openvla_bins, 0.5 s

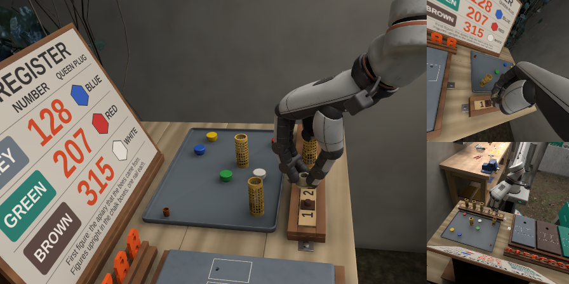R 151 51 698, 6 85 53, -69 -35 63, 7, tips 21 54 176, 33 83 178, 8 81 177, -14 61 79, -31 60 72. Camera 498, -9 -86 -50

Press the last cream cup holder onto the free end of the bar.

134 143 136 128 128 128 0 128 128 128 128 128 128 128 128 128 128 128 128 128 128 128
